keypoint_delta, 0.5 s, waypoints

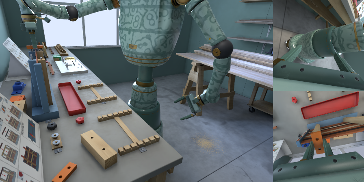R -551 157 944, 0 100 1, 50 0 -87, 29. L 294 519 933, -75 62 24, -23 -58 78, 110. Base. Camera 1258, 2 39 92, 100 -4 0

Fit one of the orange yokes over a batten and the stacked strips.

R499512501514500474486500524 L500500500
